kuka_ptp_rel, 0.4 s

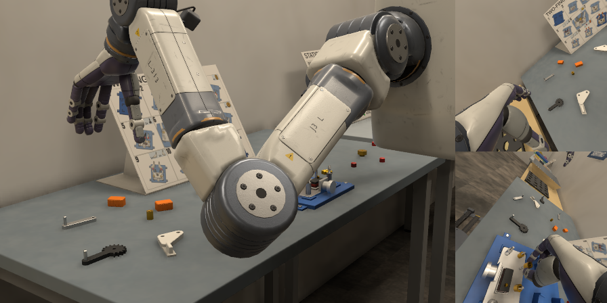R joints 80 46 -98 121 81 -44 -8, 409 -50 864, 0 0 -100, 14 99 0, 3, tips 15 33 125, 16 59 125, 6 44 70, -10 41 62, -22 39 56. L joints -14 58 57 126 75 -103 8, 355 482 1045, 0 0 -100, -100 0 0, 96, tips 15 12 123, 21 -106 124, 4 -106 125, -13 -107 122, -28 -104 102. Torso joints 663. Base. Camera -412 1016 1233, 68 -69 -24, -72 -70 -2

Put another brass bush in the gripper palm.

R: PTP_REL {A1 -1.17, A2 -0.24, A3 -0.50, A4 -0.64, A5 -1.18, A6 0.80, A7 -0.20}
R: GRIP(0.1)
